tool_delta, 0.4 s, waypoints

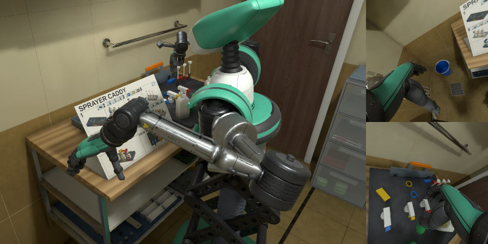R -21 599 1500, -1 100 -1, -16 0 99, 51, tips 15 14 124, 24 80 125, 6 80 125, -10 40 66, -22 39 60. L -191 515 595, 1 100 0, 96 -1 -27, 96, tips 15 12 123, 21 -106 124, 4 -106 125, -12 -107 122, -28 -104 102. Base. Camera 797, 2 52 86, 100 -4 0

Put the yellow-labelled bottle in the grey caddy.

R337537510499498543501t500499500i500501500m500500500r500500500l500500500 L500500500
